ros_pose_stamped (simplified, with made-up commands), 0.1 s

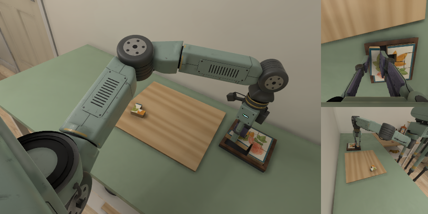R 756 -184 73, 0 0 -100, 100 -4 0, 27. Base. Camera 219 -235 581, 59 44 -68, 66 -75 9
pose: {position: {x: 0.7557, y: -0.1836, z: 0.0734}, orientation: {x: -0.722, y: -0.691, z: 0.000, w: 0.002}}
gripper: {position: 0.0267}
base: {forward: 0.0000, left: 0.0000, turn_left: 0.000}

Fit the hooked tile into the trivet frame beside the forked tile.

pose: {position: {x: 0.7552, y: -0.1908, z: 0.0674}, orientation: {x: -0.685, y: -0.728, z: 0.001, w: -0.002}}
gripper: {position: 0.0218}
